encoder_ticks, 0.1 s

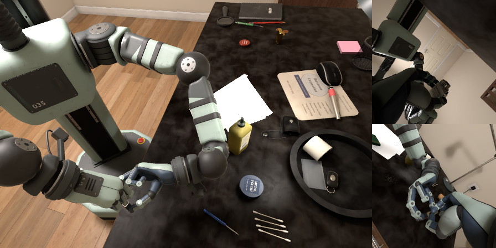R joints 129 6 63 84 36 -21 -50, 520 89 160, 0 0 -100, 57 82 0, 0, tips 14 32 90, 16 45 92, 5 37 55, -9 35 49. L joints 91 40 53 67 -72 -68 -139, 524 100 140, 39 -92 1, 92 39 0, 31, tips 13 -18 104, 19 -61 105, 5 -61 106, -9 -36 47. Torso joints 552. Camera 739 178 603, -56 22 -80, 47 88 -9
3521,2119,2770,3009,2452,1803,1481,0,14,32,90,16,45,92,5,37,55,-9,35,49,3084,2501,2656,2812,1223,1276,461,31,13,-18,104,19,-61,105,5,-61,106,-9,-36,47,552

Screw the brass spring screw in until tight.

3551,2052,2805,3034,2624,1932,1783,0,17,40,86,17,38,88,5,38,53,-9,36,48,3083,2501,2658,2811,1224,1276,462,16,15,-43,96,18,-49,102,5,-47,101,-9,-36,47,552
